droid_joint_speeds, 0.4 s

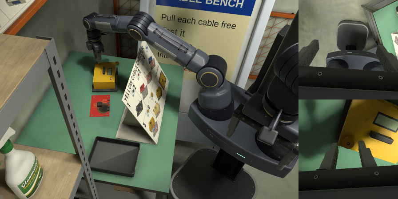R joints 68 51 -29 41 20 72 113, 174 -801 106, 0 0 -100, 33 94 0, 38. L joints -32 25 3 54 -19 111 29, 437 91 510, 0 0 -100, 0 -100 0, 110. Torso joints 576. Base. Camera 828 98 987, -52 -42 -74, -66 75 4

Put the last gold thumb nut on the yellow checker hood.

[0.21, -0.16, 0.28, 0.24, -0.21, -0.15, -1.80, 0.65, 0.00, 0.00, 0.00, 0.00, 0.00, 0.00, 0.00, 0.00, 0.000, 0.000, 0.000, 0.000]
